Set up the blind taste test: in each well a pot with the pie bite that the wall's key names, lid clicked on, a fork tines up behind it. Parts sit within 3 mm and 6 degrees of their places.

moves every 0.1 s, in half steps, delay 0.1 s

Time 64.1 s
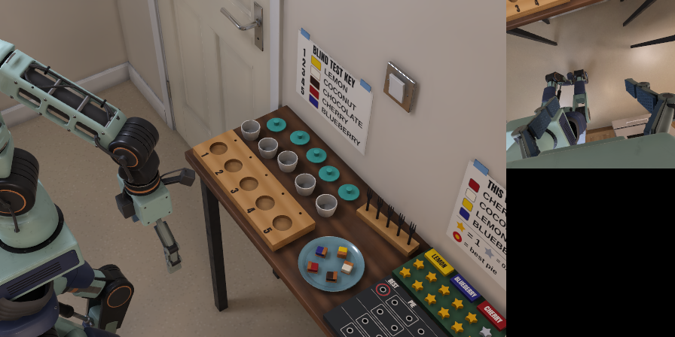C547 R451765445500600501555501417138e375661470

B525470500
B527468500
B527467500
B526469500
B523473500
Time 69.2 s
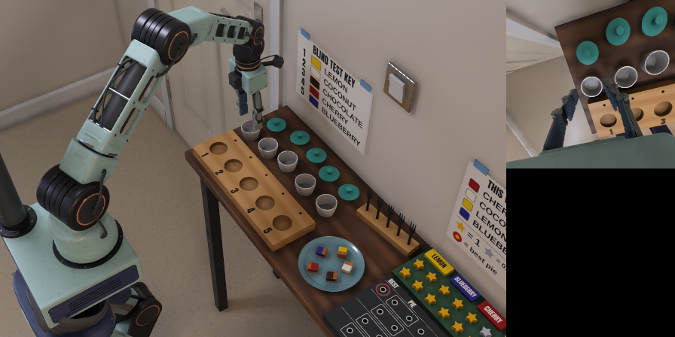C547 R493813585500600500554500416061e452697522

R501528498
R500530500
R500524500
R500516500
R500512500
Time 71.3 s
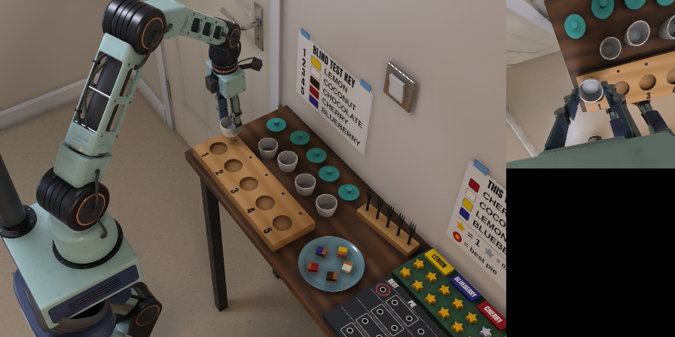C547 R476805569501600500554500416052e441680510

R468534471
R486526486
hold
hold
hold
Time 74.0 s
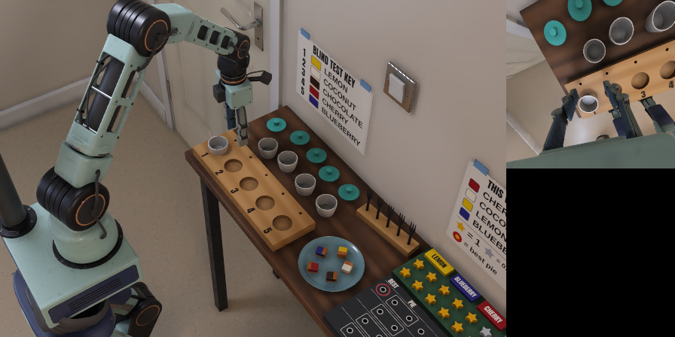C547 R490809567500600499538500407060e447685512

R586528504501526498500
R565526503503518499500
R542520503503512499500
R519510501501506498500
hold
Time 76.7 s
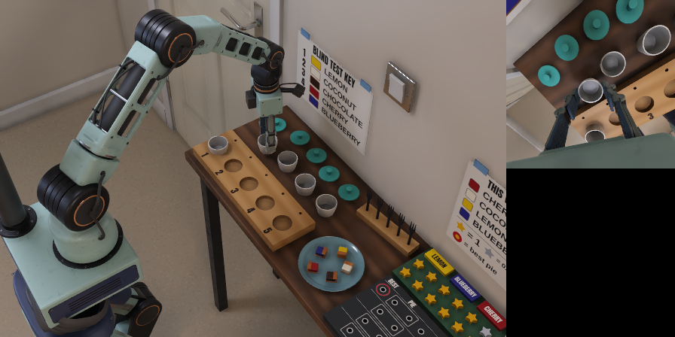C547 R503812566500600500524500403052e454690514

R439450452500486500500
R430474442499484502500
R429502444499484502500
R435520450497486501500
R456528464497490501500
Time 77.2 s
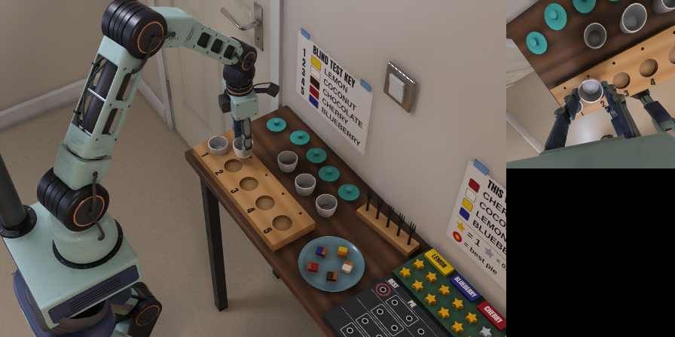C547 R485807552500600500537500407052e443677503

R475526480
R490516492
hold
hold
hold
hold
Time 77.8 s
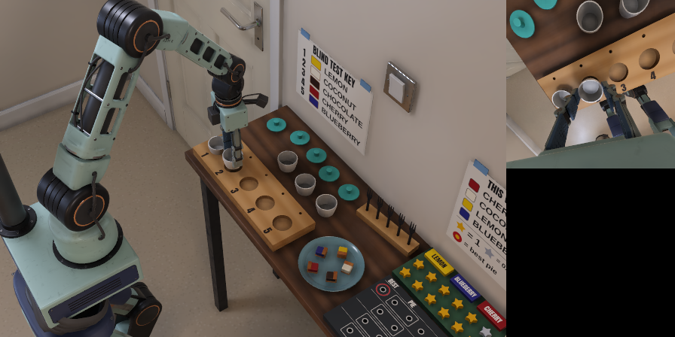C547 R482810550500600500539500408052e442677503

R500508500500498500500
R498516499
R498520499
R499518502
R499514502
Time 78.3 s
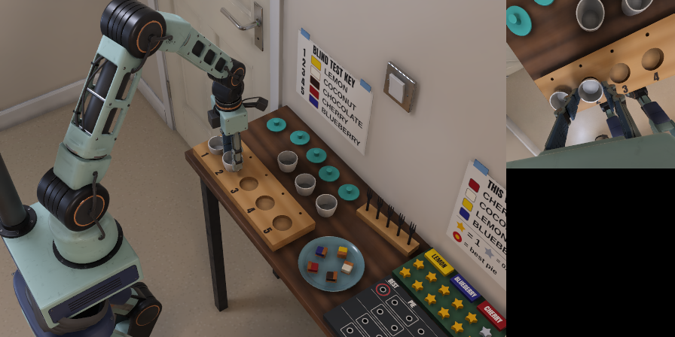C547 R481814550500600500540500408052e444678504

R500508500
hold
R500502500
hold
hold
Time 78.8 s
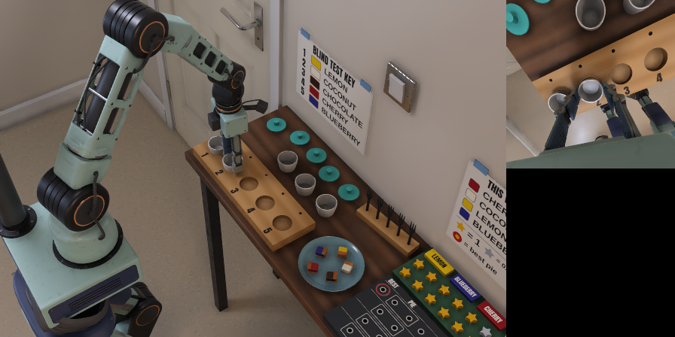C547 R481815550500600500540500408052e444679505

R500500500500500500508
hold
hold
hold
R500496500
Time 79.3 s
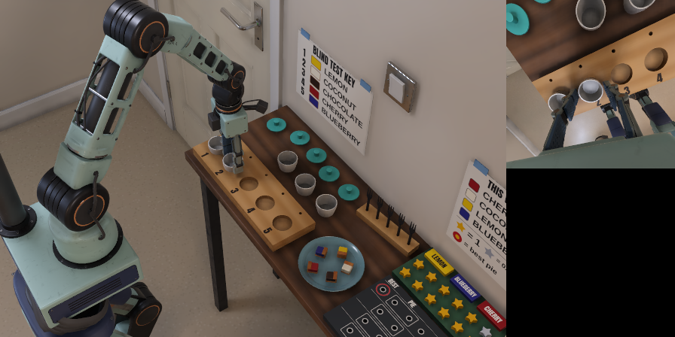C547 R481815550500600500540500408060e444679505

R500476500
R506456500
R541456504500496500500
R578474509500490500500
R600498513500486500500
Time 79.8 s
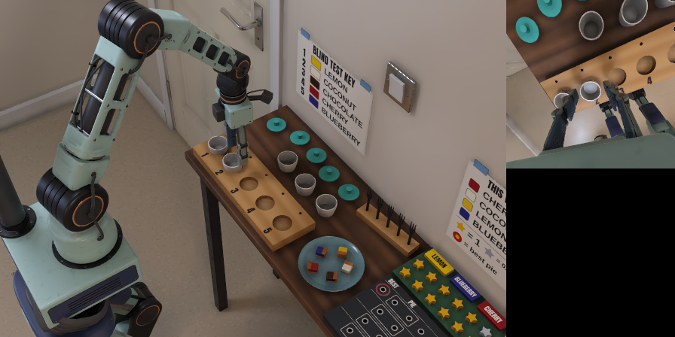C547 R490807551500600500543500410060e446678502

R601516514500486500500
R599526515500486500500
R593530515501486498500
R569526510501490498500
R545520506501494498500
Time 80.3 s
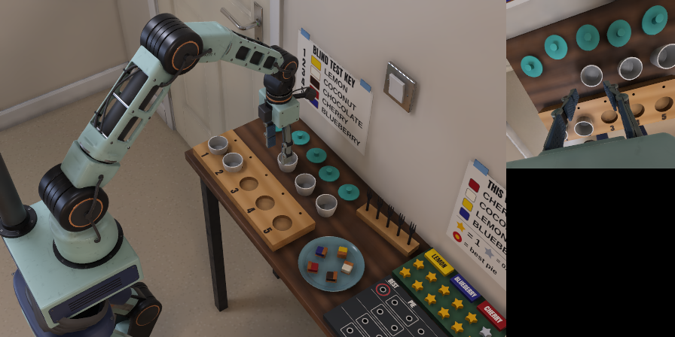C547 R514813554499600500554500416060e462692506

R522510504
hold
hold
R500500500
hold
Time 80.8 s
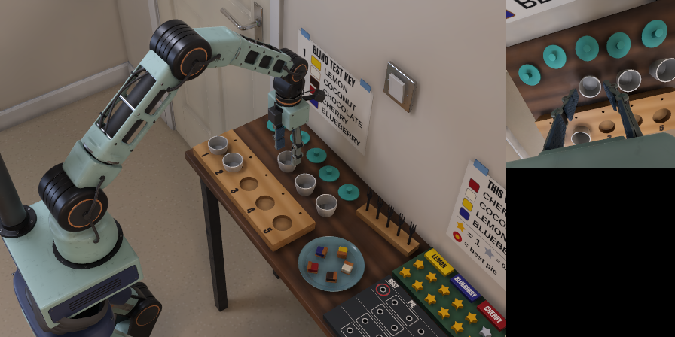C547 R517815555500600500555500416060e463694507

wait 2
R499508502
R501518503
R501524503
R500522500
R500516500
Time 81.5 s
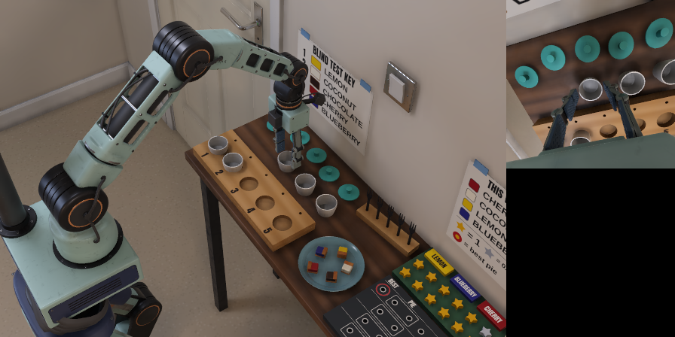C547 R517819555500600500555500416060e464696508

R500510500
R500506500
hold
hold
hold
R500500500500500500490
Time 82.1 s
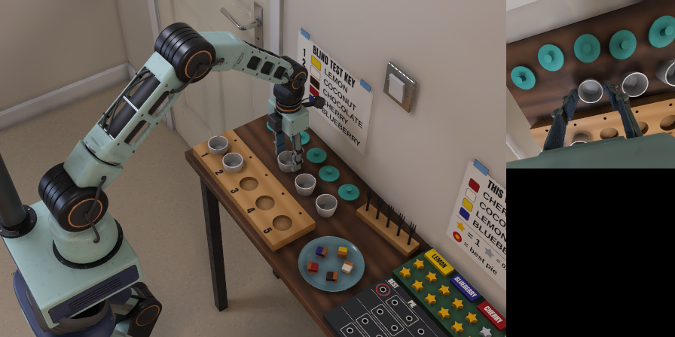C547 R517820555500600500555500416060e465697509

hold
hold
hold
R498488499
R498464499500500500496
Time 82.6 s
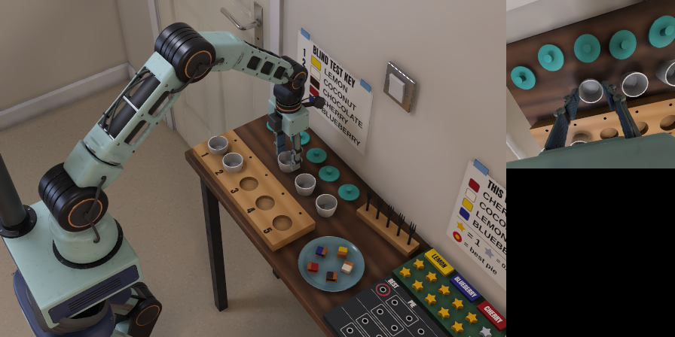C547 R517820555500600500555500416052e465696508

R485446488
R461440466
R440452448
R427470439
R425492438
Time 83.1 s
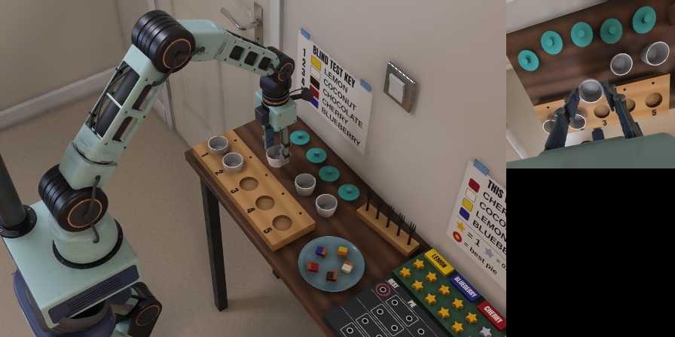C547 R506807545501600501555500416052e454681499

R429508439
R440516448
R457520465
R477516481
hold
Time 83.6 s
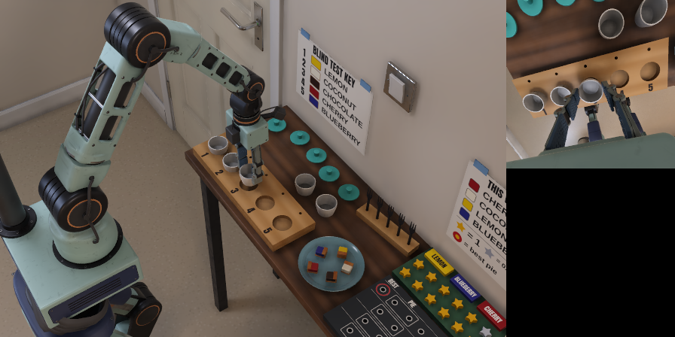C547 R492810534500600500555500416052e447675494

hold
hold
hold
hold
R499508502
R499516502
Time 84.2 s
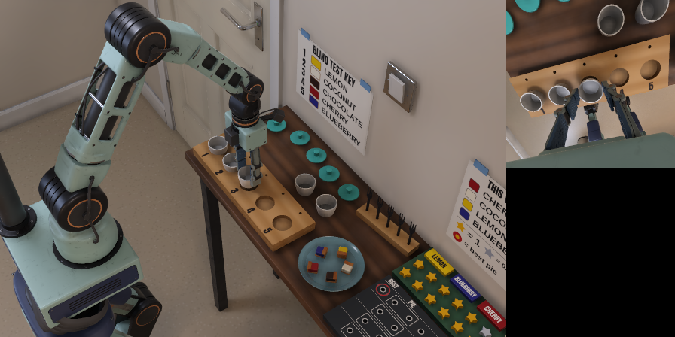C547 R492811534500600500555500416052e447676494

R501520503
R500520500
R500514500
R500508500
R500504500
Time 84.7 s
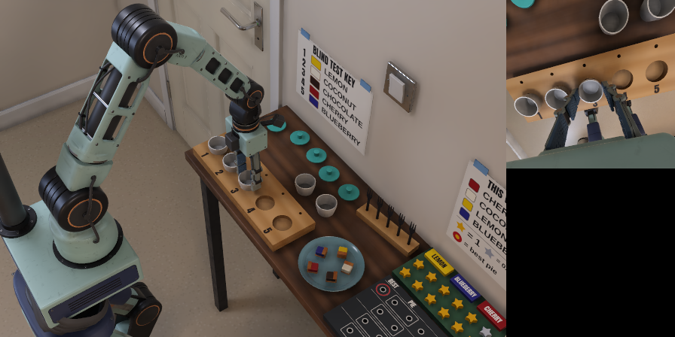C547 R492815534500600500555500416052e450678496

hold
hold
hold
R500500500500500500510
R500500500500500500508
hold
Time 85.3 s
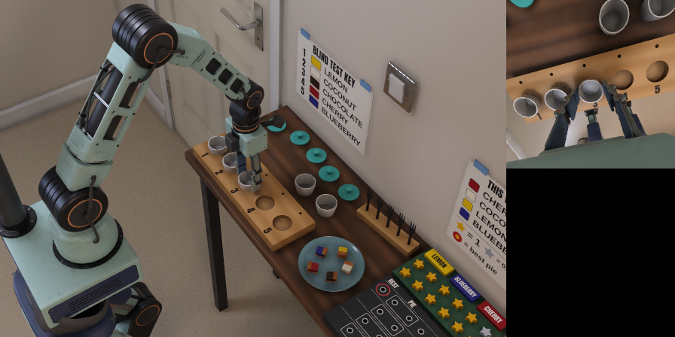C547 R492816534500600500555500416060e450678496

hold
R500486500
R500464500
R522454499
R559464501
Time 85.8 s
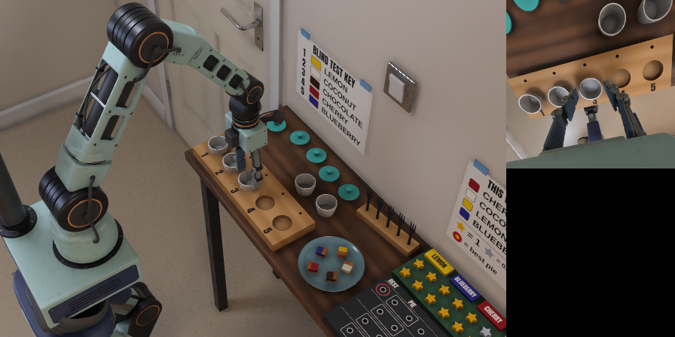C547 R493809534500600500555500416061e447675494

R591488502e546526496
R602510501
R604522500
R600526501
R583526501
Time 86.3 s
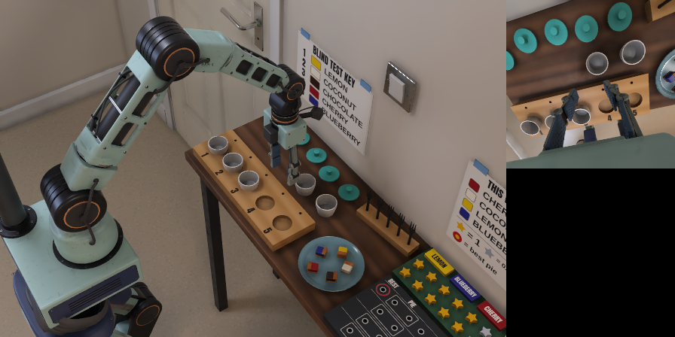C547 R520811534499600500555500416061e463687495

R558522500
R532514501
R513506500
hold
hold
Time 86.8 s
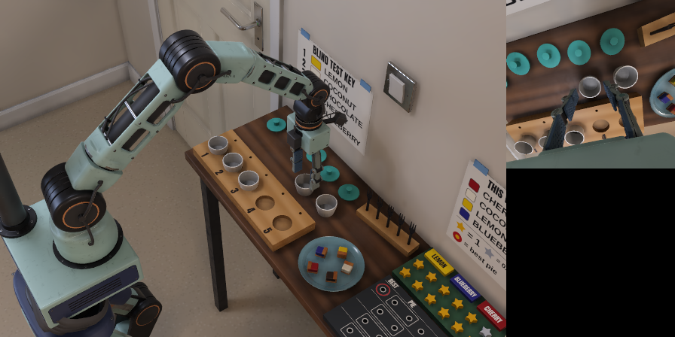C547 R528815534500600500555500416061e468692496

hold
hold
R499508502
R499516504
R499522502
R500522500
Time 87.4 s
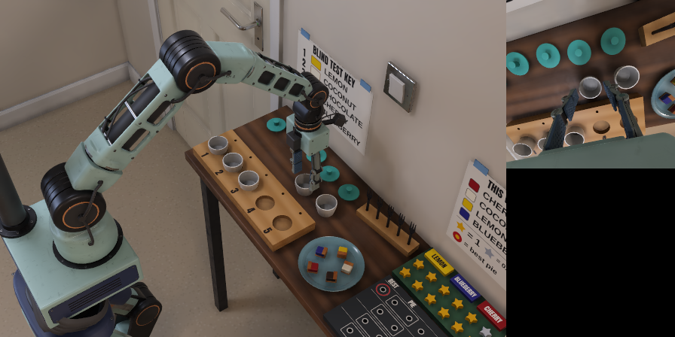C547 R528817535500600500555500416061e469693497

R500518500
R500512500
hold
hold
hold
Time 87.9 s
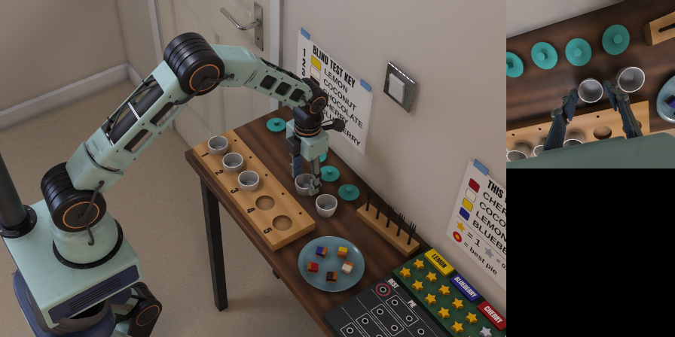C547 R528820534500600500555500416061e470695498

R500500500500500500489
hold
hold
hold
R498488499
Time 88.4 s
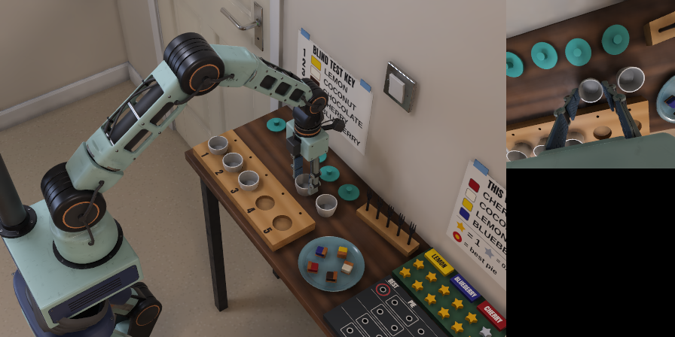C547 R528820534500600500555500416052e470695497

R498466499500500500496
R484446490
R462438475
R442446461
R426466451
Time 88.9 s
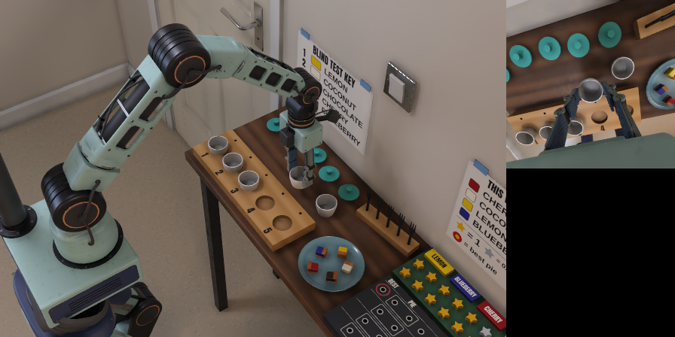C547 R520808530501600501555500416052e461684492

R421490449
R424510451
R440520461
R461524473
R480518486
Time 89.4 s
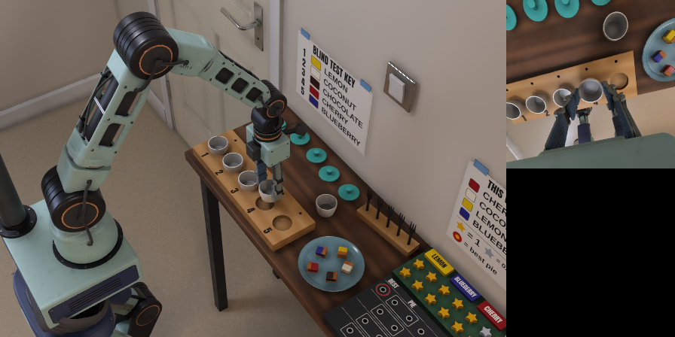C547 R503809518500600500555500416052e451675486

R491510495
hold
hold
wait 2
R500506500
R499514502
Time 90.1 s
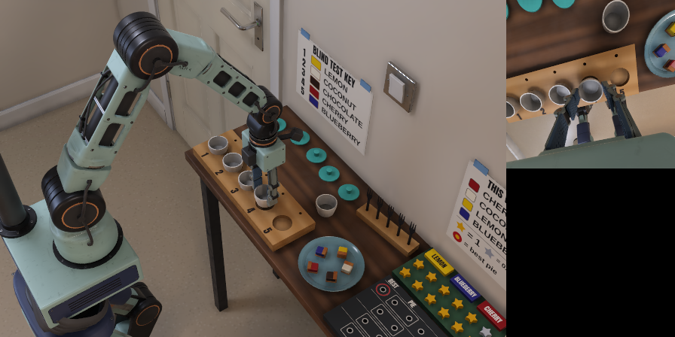C547 R502811518500600500555500416052e452675487

R499520502
R500520500
R500514500
R500508500
hold
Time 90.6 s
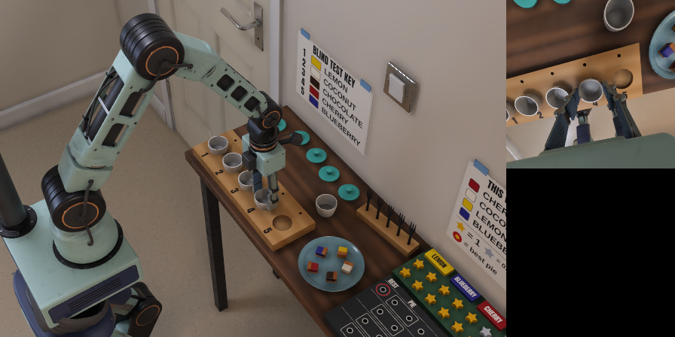C547 R502815518500600500555500416052e454677488

hold
hold
R500500500500500500510
R500500500500500500508
hold
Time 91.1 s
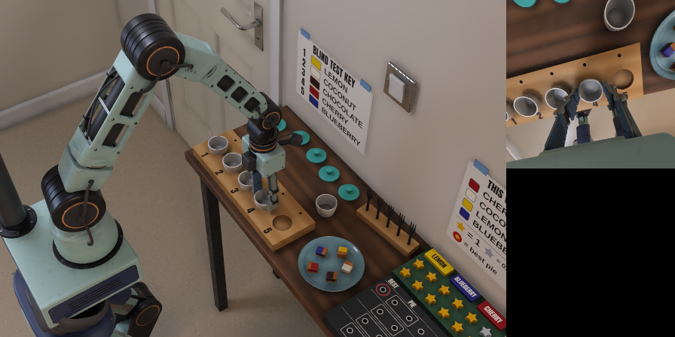C547 R502815518500600500555500416062e454677488

hold
R500488500
R500470500
R513456499
R537456499
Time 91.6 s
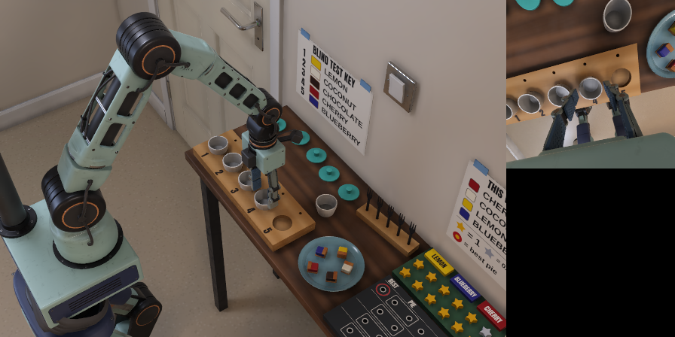C547 R503810518500600500555500416060e451675486

R563472498
R584494499
R592512498
R595520497
R591524497
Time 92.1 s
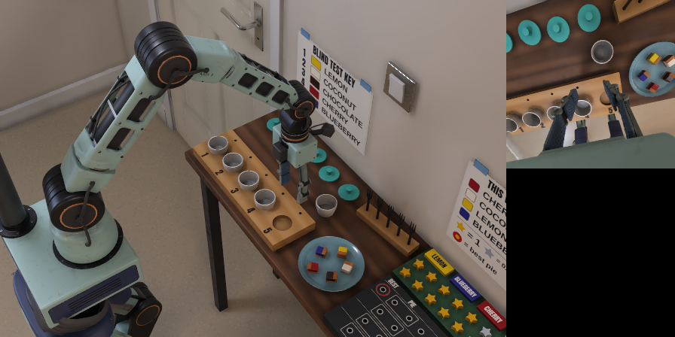C547 R524808517499600500555501416060e463683487

R582528498
R566526499
R546520498
R526512499
R511504500499500497500
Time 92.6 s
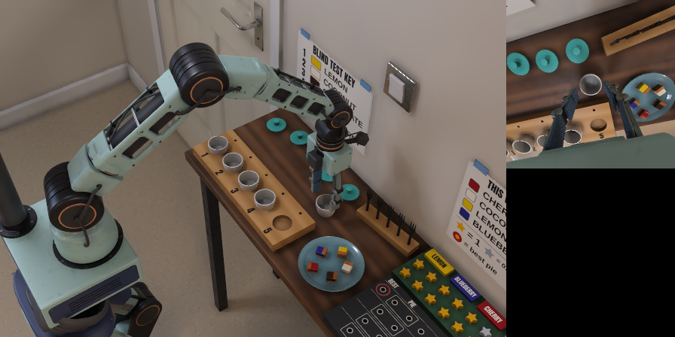C547 R540814517499600500555501416060e474694488

R502500501
hold
hold
hold
R499510502
R499518504
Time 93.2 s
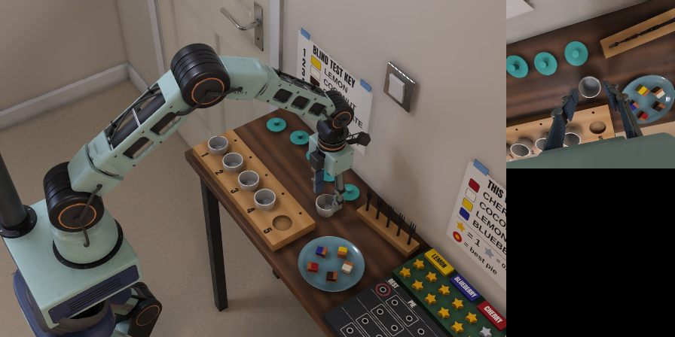C547 R540815517500600500555500416060e474695489

R499524504
R497522501
R498516499
R500510500
hold
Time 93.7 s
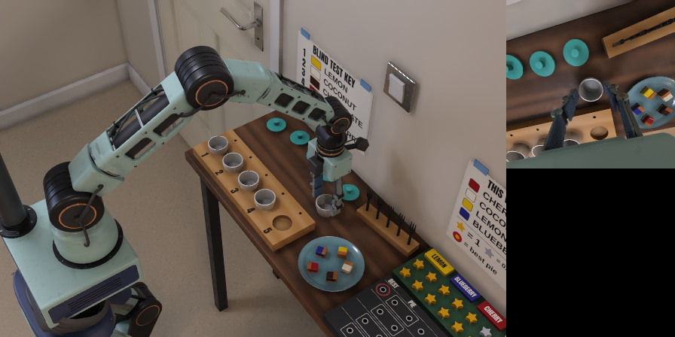C547 R540820517500600500555500416060e475697489

R500502500
hold
hold
R500500500500500500489
hold
hold
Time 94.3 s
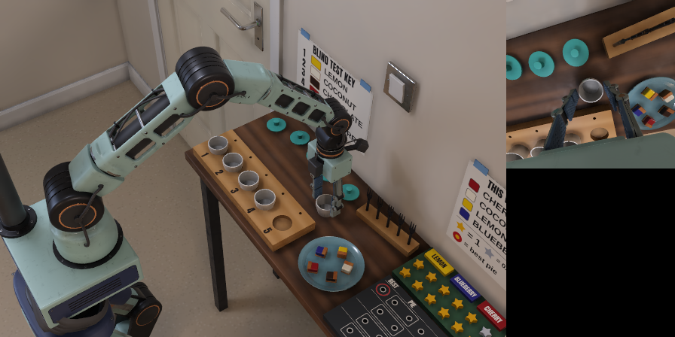C547 R540820517500600500555500416053e475697489

hold
R500496500
R498478499500500500496
R493456495
R472440483
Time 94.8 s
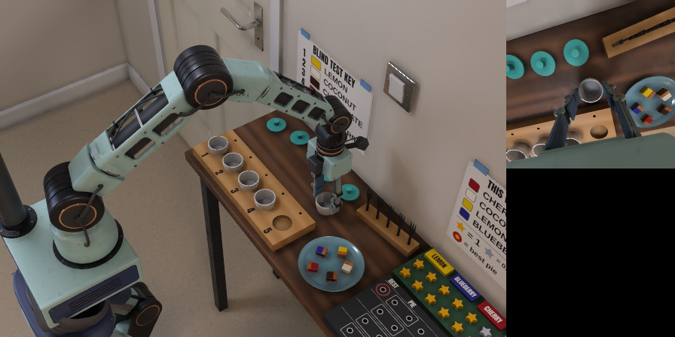C547 R539816517500600500555499416052e473694489

R448438472
R427454460
R417478454
R417502454
R423514459
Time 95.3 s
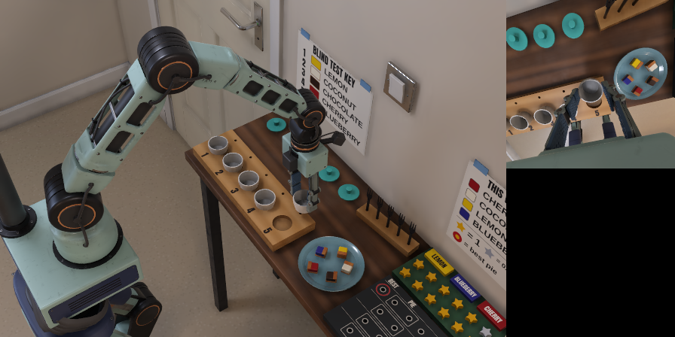C547 R520806506501600500555499416052e458678482

R445522471
R466522481
R484514490
hold
R500500500
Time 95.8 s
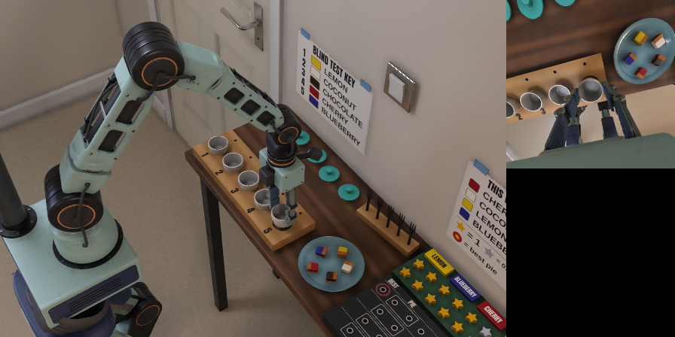C547 R512810502500600500555500416052e455676480

hold
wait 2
R500508500
R500516500502500501500
R500520500
R500520500
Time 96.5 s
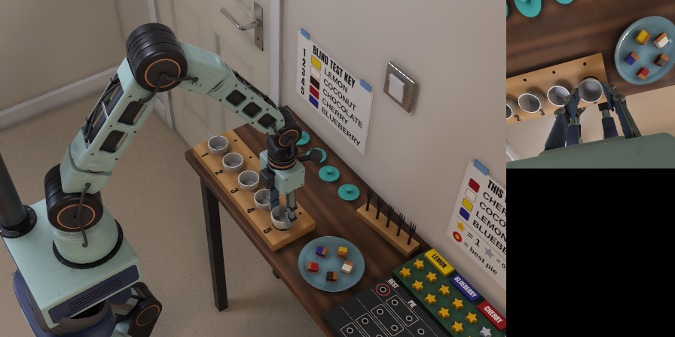C547 R512813502500600500555500416052e457677480

R499516502
R500508500
R500502500
hold
hold
R500500500500500500510
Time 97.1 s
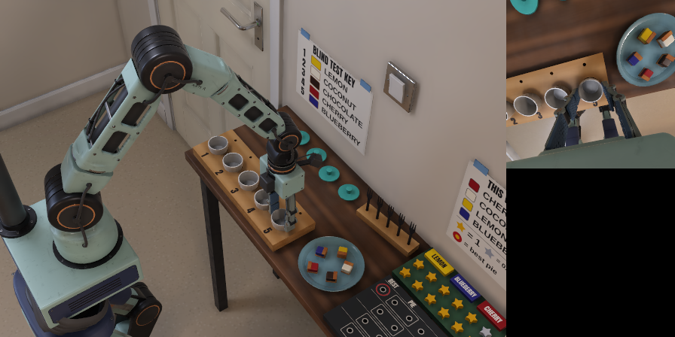C547 R512815502500600500555500416052e458678481

R500500500500500500508
hold
hold
R500488500
R500464500
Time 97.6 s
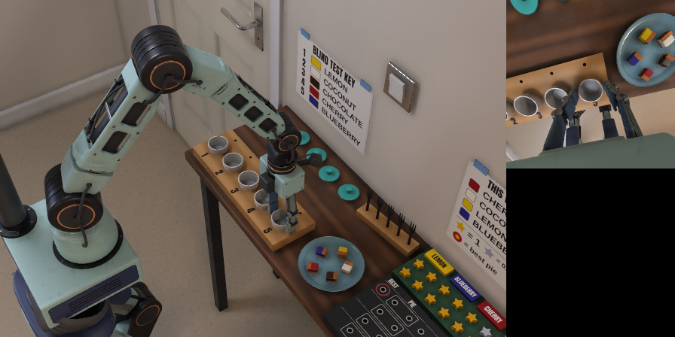C547 R512815502500600500555500416060e458678480

R514454492500492500500
R535462479500478500500
R553480471500470500500
R562496465498466499500
R564510464498464499500
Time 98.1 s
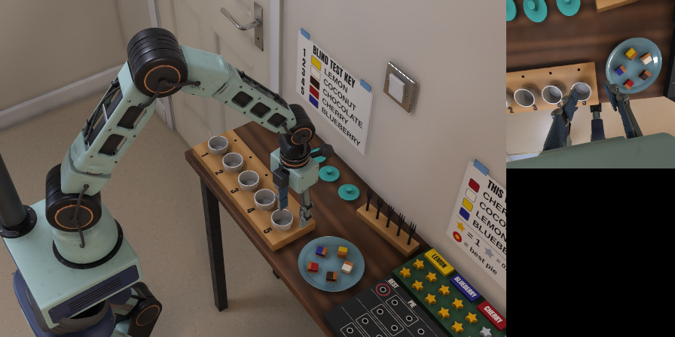C547 R522807496500600500570500429060e459678475

R566516465500462500500
R564520464500462500500
R564524466498464499500
R561528467499466497500
R559530468501466498500
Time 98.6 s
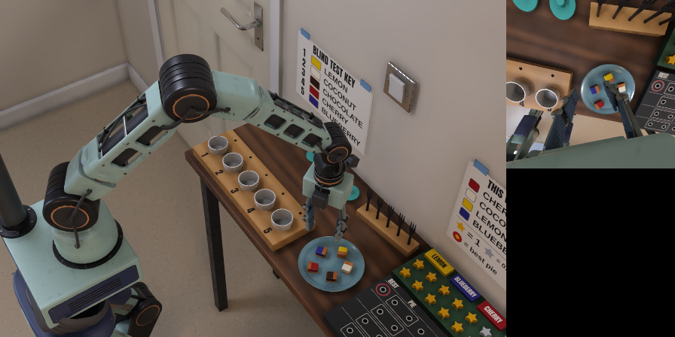C547 R539813487500600500590500457060e472688469

R551528472501470498500
R537522482501480498500
R521514491498490499500
R508506496498496499500
hold
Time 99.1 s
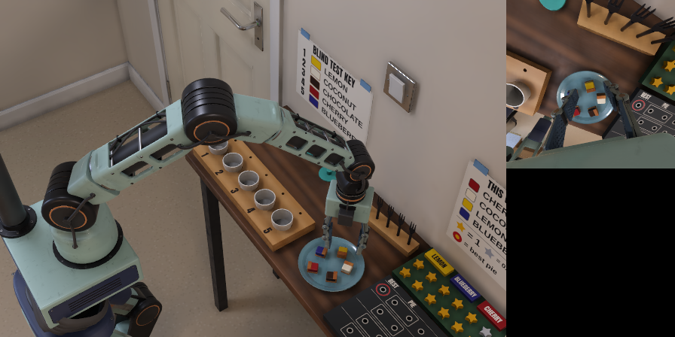C547 R548818482499600500596501473060e479696466

R498498499
hold
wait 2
R497502501500500500468
R497502503
R497502503
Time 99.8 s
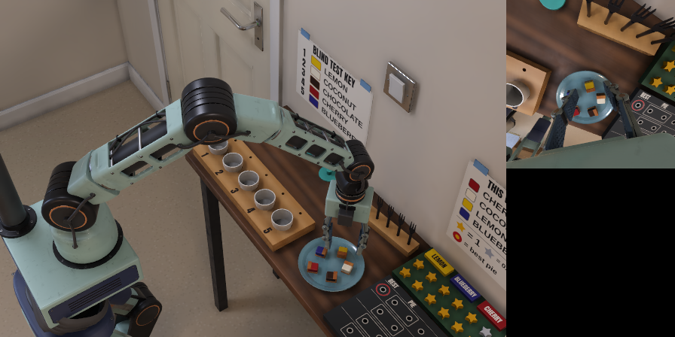C547 R547818482500600500596500473058e478695466

R500504500
R500508500
R500512500
R500512500
R500512500
